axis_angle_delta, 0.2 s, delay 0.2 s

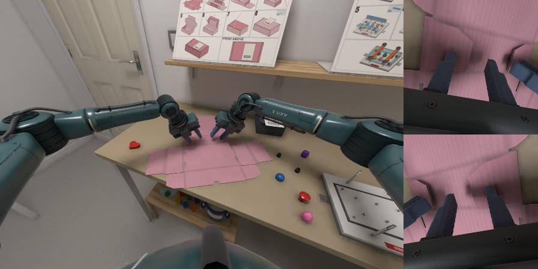R 594 -31 33, 18 45 -87, 18 -89 -42, 40. L 572 70 33, 33 -35 -87, 19 -88 43, 40. Base. Camera 115 6 412, 78 6 -62, 7 -100 0

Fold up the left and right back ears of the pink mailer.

right position: 0.1 -0.7 1.7; rotation: -0.48 0.75 -0.45 0.3; gripper: 4.4
left position: -0.1 0.7 1.8; rotation: 0.38 0.88 0.29 0.3; gripper: 4.4
